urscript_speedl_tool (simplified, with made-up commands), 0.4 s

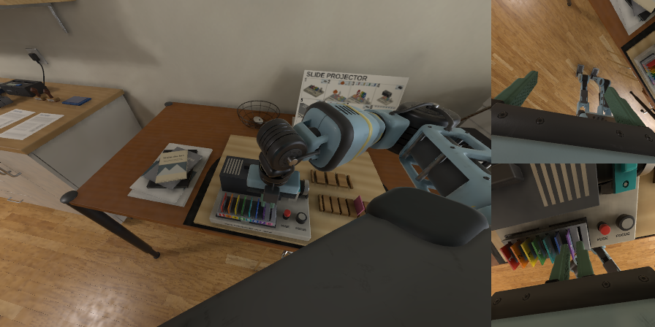R 61 399 226, -1 100 1, 98 1 -19, 12. L -396 119 60, 0 100 0, 91 0 41, 110. Base. Head -24 47. Camera 520, 0 73 68, 100 0 0

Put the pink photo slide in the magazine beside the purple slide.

right: speedl(in_tool([0.114, 0.208, -0.047, -0.02, 0.02, 0.02]), a=5)
right: rq_move(227)
left: speedl(in_tool([0.000, 0.000, 0.000, 0.00, 0.00, 0.00]), a=5)
left: rq_move(0)
set_base([0.000, 0.000, 0.000])
set_head([0.00, 0.00])
